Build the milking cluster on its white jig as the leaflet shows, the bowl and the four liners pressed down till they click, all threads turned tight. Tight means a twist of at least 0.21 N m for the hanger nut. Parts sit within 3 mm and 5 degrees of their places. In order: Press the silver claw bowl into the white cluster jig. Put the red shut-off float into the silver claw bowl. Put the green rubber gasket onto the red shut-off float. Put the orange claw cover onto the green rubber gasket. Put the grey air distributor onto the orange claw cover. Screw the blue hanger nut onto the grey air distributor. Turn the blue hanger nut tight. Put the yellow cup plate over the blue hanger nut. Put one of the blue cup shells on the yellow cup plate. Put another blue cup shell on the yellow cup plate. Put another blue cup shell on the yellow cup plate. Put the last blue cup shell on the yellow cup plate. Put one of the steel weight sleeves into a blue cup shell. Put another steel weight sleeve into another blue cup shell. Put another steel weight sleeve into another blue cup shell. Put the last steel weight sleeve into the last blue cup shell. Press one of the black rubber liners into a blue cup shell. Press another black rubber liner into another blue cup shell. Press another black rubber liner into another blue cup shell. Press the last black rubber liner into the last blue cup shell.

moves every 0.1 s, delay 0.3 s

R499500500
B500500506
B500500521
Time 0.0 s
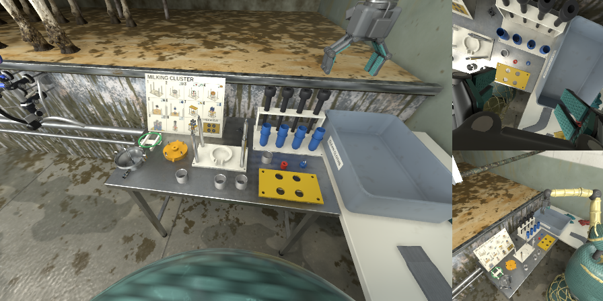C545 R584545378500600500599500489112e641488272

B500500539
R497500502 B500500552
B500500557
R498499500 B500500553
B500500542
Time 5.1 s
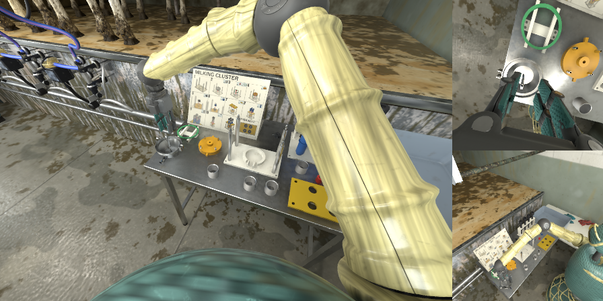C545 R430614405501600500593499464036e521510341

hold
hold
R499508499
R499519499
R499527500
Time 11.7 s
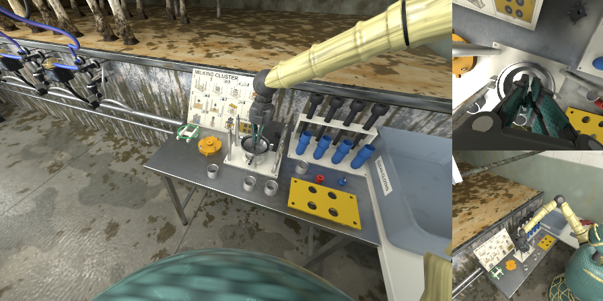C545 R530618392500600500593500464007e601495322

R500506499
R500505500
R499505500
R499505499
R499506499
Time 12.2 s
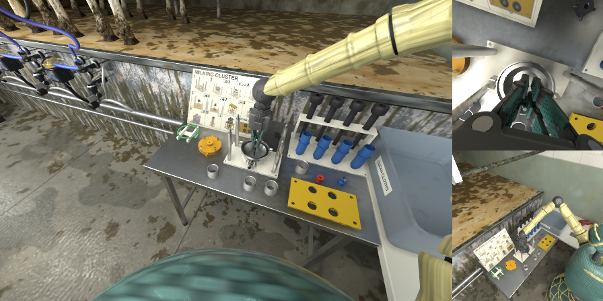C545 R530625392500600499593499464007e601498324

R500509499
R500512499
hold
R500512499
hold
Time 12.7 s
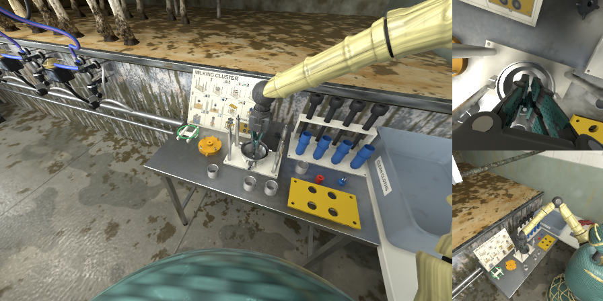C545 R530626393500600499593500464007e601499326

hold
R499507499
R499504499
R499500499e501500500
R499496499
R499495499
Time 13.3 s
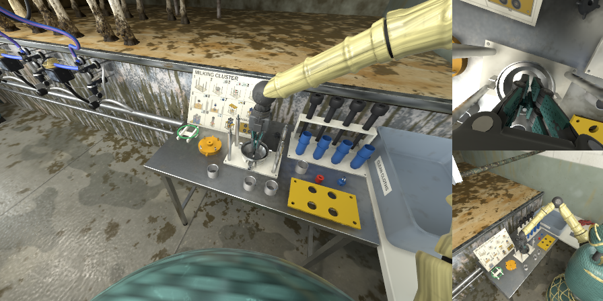C545 R530626392500600498593499464007e601498325

hold
R499496499
R499497499
hold
hold
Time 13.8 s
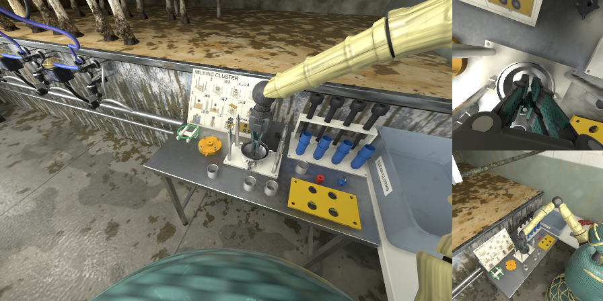C545 R530626392500600499593499464007e601498325

R499499499500500500532
hold
hold
hold
hold
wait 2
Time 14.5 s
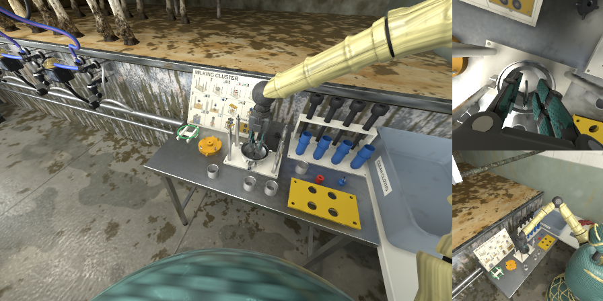C545 R530626392500600499593499464040e601498325

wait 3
R500500500
hold
hold
R500489500
R500477500
R500462500e508487485
R501452499e511484480
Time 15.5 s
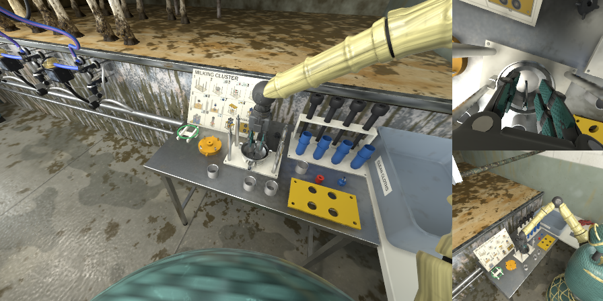C545 R530625392500600499593499464040e601497324

R506448497e513482476
R512448493e516481472
R522455488e523484469
R532465483e529488466
R542479479e535495464
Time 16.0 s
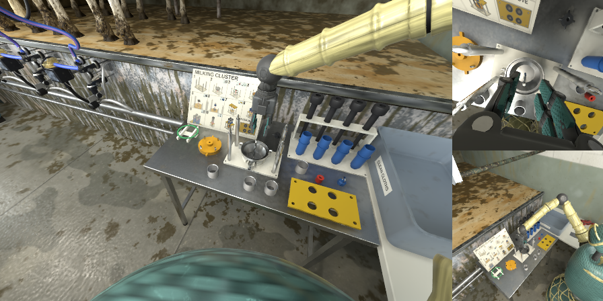C545 R533600391500600500593500464040e607489313

R546491476e538500464
R547501475e539505466
R547508475e538508468
R547514475e536511469
R546518475e535514470
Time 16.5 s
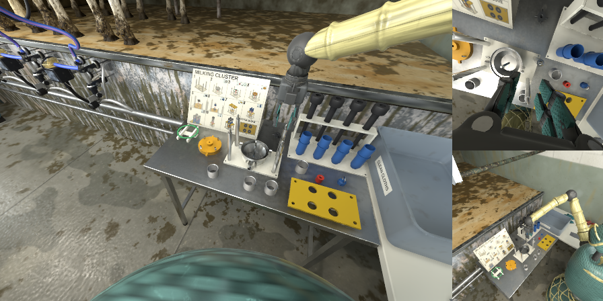C545 R555590379500600500593500464040e625486293

R544522476e533516471
R542526478e531518474
R539531480e528520478
R536536481500500500500e525521482
R530542484e520521489
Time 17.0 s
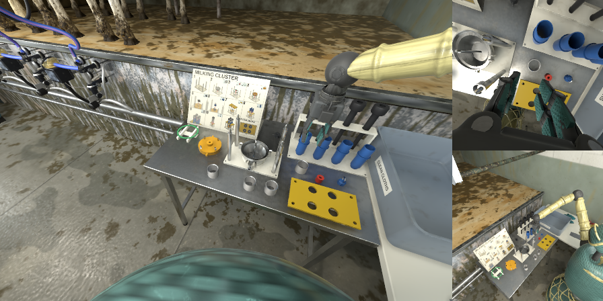C545 R579600366500600500593500464040e644495277

R524546487e516520497
R516548491e510519506
R510547494e505517513
R505537496e502513513
R502524498e500508510
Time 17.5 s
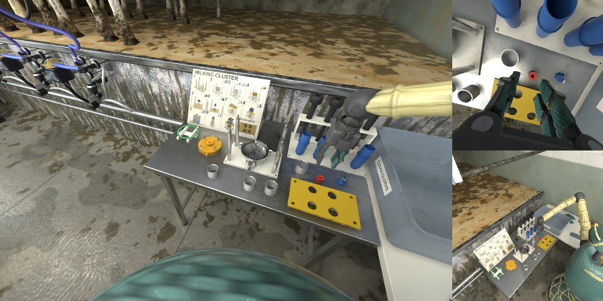C545 R594623358499600500593500464040e654506273

R500512499
R500504500
hold
hold
R499500500
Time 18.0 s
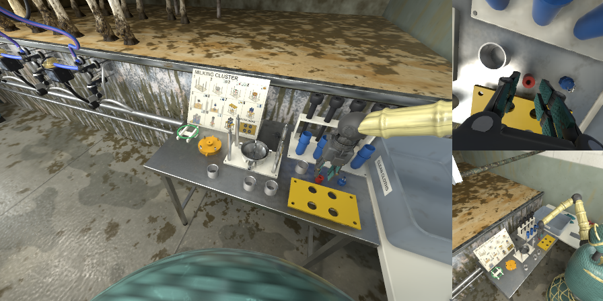C545 R595635357500600500593500464040e655510277

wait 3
R501507500
R501514501
R501517501
R500514500e500506507
R499508499e501505504
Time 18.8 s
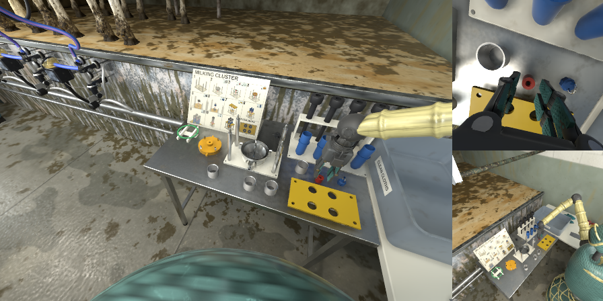C545 R596639357500600500593500464040e655511279

hold
hold
hold
R500500500500500500481
hold
hold
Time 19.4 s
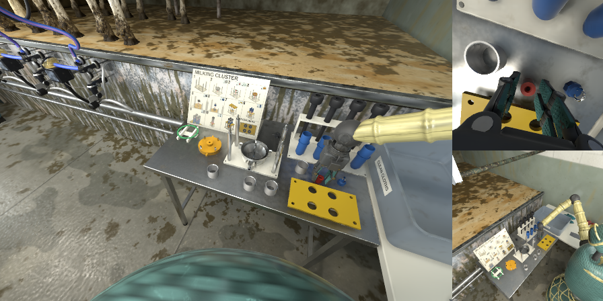C545 R596643357500600500593500464040e655513281

hold
R499500500500500500494
hold
R500494500
R500483500
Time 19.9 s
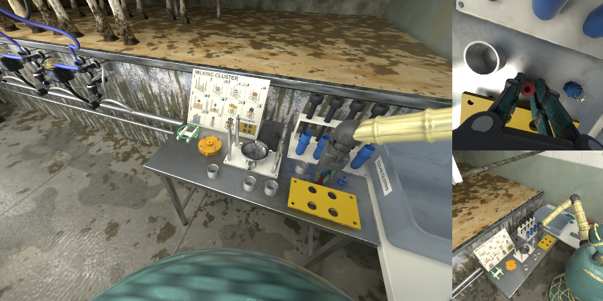C545 R596643357500600500593500464024e655513281

R498468500e502489484
R496454501e501485479
R493447503e498482480
R489445505e494481485
R484447508e490479492
